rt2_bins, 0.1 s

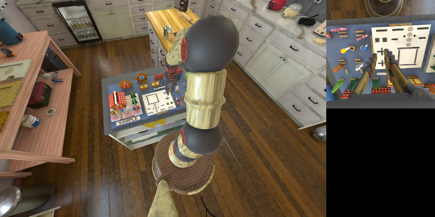R 424 -229 158, 0 0 -100, 35 94 0, 22. Base. Camera 27 148 832, 39 -31 -87, -62 -79 0

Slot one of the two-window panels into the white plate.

0 130 129 130 128 128 123 212 128 128 128
